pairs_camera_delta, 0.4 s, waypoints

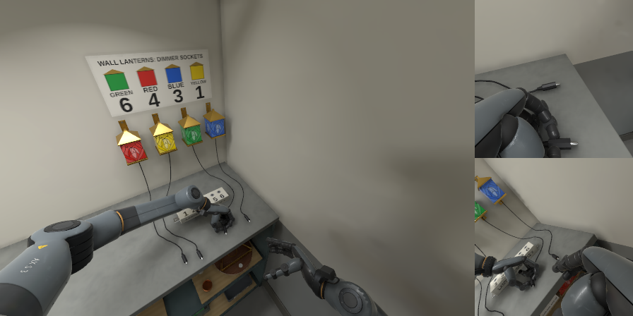R 99 307 538, -93 19 32, 24 -35 91, 96, tips 17 -13 122, 29 106 123, 6 107 125, -18 107 121. L -53 299 738, 19 96 22, -76 28 -59, 1, tips 17 -32 108, 25 -55 109, 6 -44 73, -13 -40 65. Base. Camera 678, 0 -80 -59

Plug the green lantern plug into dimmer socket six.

R: position x=+0 y=+0 z=+0 | L: position x=+0 y=-5 z=-3 rotation rx=+1.0 ry=-0.3 rz=+0.4 grip=-1 thumb thumb_x=+1 thumb_y=-4 thumb_z=-1 index index_x=+0 index_y=+4 index_z=-2 middle middle_x=+0 middle_y=+0 middle_z=-4 ring ring_x=+0 ring_y=+0 ring_z=-4 | base forward=+0 left=+0 turn_left=+0.0
